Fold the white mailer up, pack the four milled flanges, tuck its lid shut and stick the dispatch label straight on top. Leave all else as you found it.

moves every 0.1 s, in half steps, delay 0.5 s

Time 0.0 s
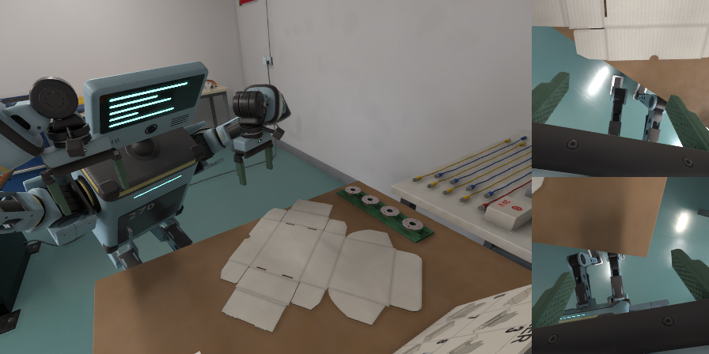C528 R402575378500600500434500425110e343557345 L484600439500600500435500424110e503567511

hold
R500496500 L500496500
R498486501e501488502 L498486501e505506491
R498474501e497474503 L498472501e508506488
R499462503e496462506 L500462500e505494487
R499454503e497458508 L500454500499500498500e501484488
R500450500499500498500e499458507 L500452500e499480487
R500454500e499458507 L500454500e498478490
R500460500e496460506 L500460500e498476495
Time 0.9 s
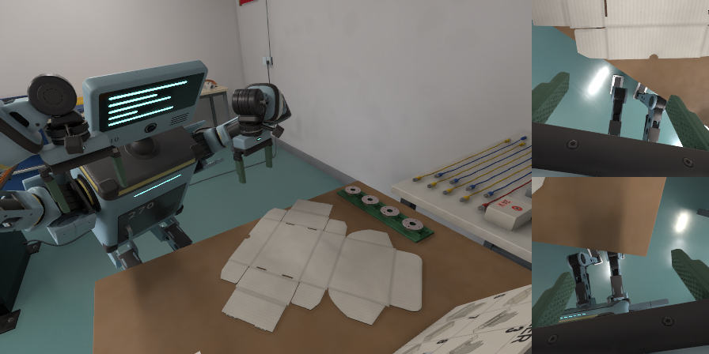C528 R402573378500600500434500425110e344556345 L484597439500600500434500424110e503568510

R500462500e498460505 L500462500e498474495
R500460500e498458505 L500460500e498472495
R500456500e497454508 L500456500e496468495
R500460500e496458506 L500458500e497466497
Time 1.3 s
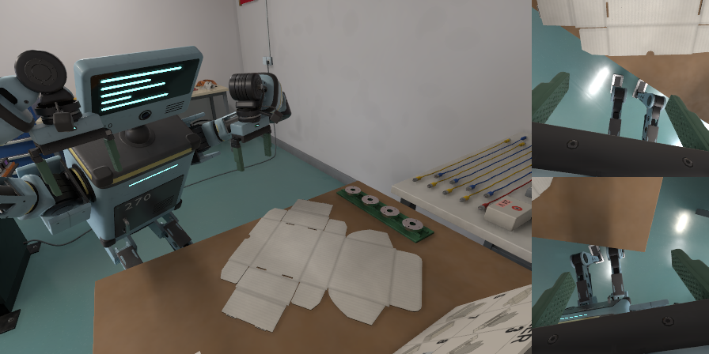C528 R402564378501600500434501425110e343547346 L484588439501600499435500424110e504565507

R500458500e498458505 L500458500e495462498
R502458499e498456505 L500458500e494460501
R500454500e497454508 L500456500e494456501
R500460500e498458505 L500460500e495458502
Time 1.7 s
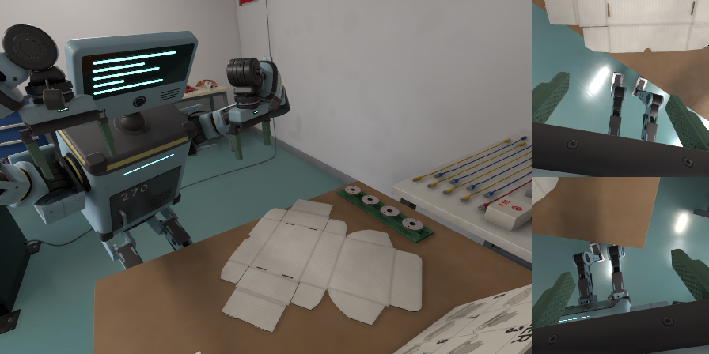C528 R402555378501600500434501425110e342538348 L484579439501600499435500424110e503559506

R500460500e498458505 L500460500e495458502
R502460499e498458505 L502460499e495458502
R502464499e497460503 L502466499e495462502
R501476497501500502500e496468502 L500478500501500502500e497470503
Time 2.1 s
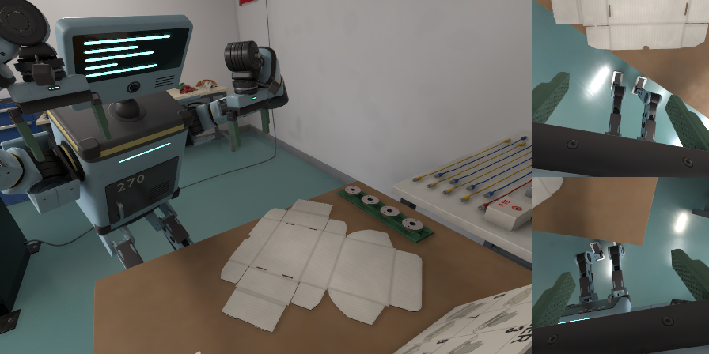C528 R402544378501600500434501425110e342529349 L484569439501600499434500424110e502551506

R501490497e497484499 L502492499
L502500499
hold
R500498500
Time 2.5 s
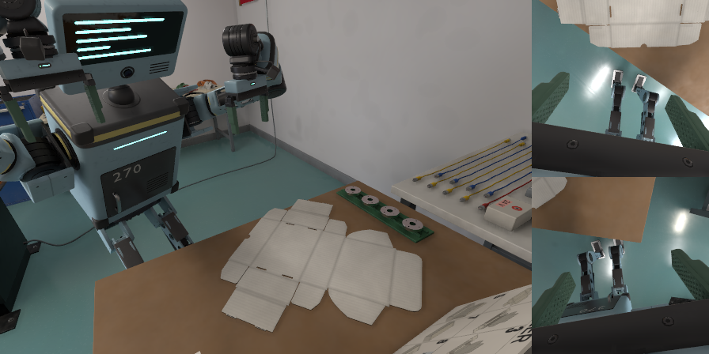C528 R402535378501600500434501425110e341520350 L484560439501600499435500424110e501542506

hold
hold
B501502499
B502505497
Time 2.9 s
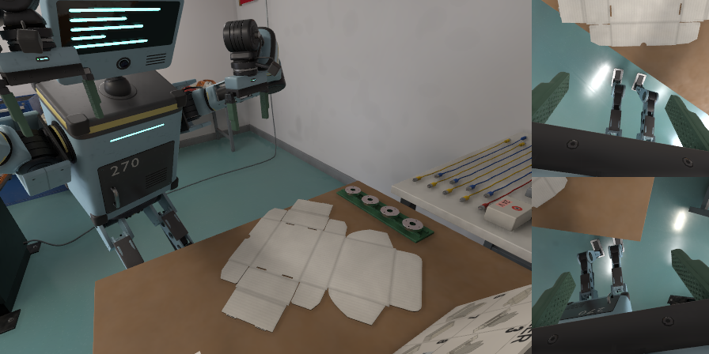C528 R402534378500600501434500425110e341515350 L484558439500600500435500424110e500538507

B503510495
B505515493
B506520490
B508525488
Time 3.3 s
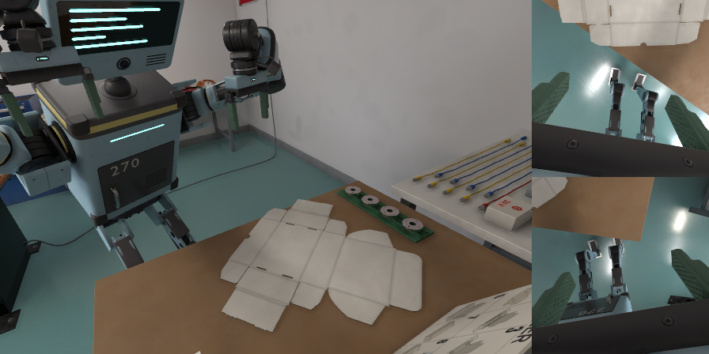C528 R402534378500600500434500425110e341516350 L484558439500600500435500424110e500538507

B509528487
B510531485
B511533483
B512535483
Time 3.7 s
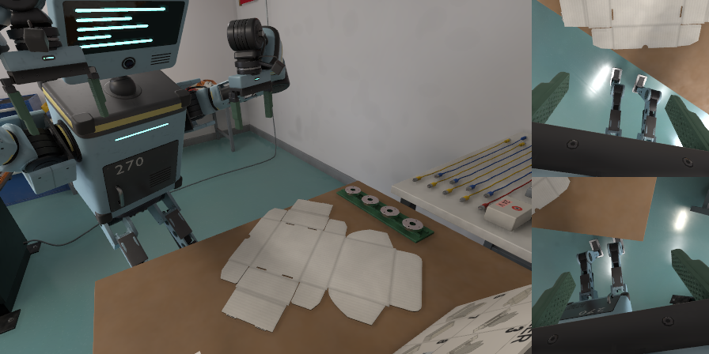C528 R405534380500600501433501426110e343516353 L488558440500600500433500426110e504538507

B512536483
B512537482
B512537481
B512536482
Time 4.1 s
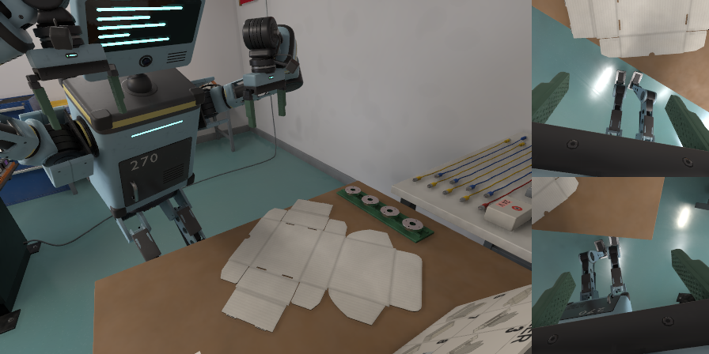C528 R412534385500600500430501429110e348516360 L497558441500600500430500429110e516538508

B511534483
B511532484
B510530485
B508527487
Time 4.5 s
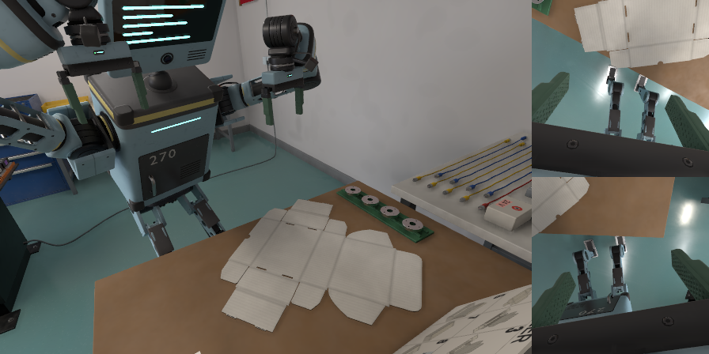C528 R421534391500600500426500433110e356516370 L510558443500600500426500432110e531538508

B507523489
B506518491
B505513493
B503509496
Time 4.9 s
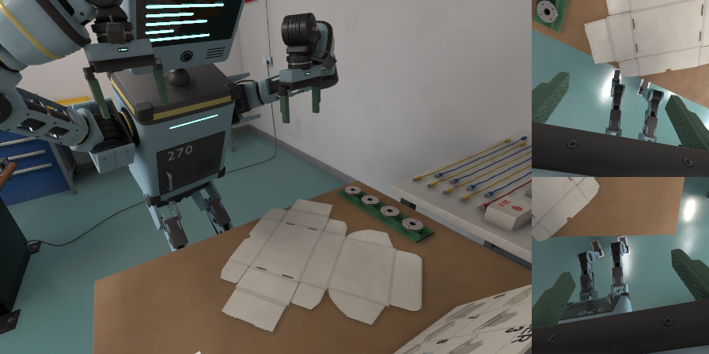C528 R429534396500600500423500436110e364516378 L520558443500600500423500436110e546538507

hold
hold
hold
hold
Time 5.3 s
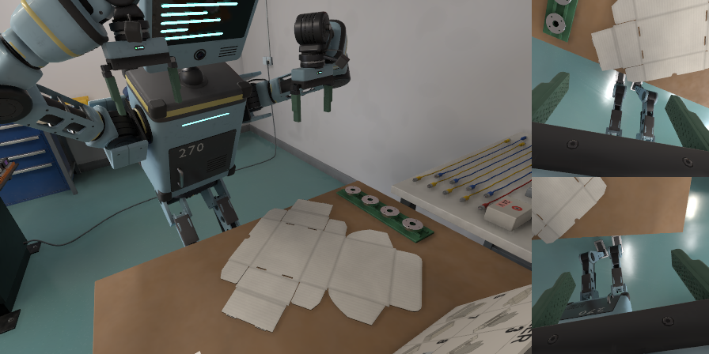C528 R436533399500600500421500439110e370515384 L528558444500600500421499439110e556538507

hold
hold
hold
hold
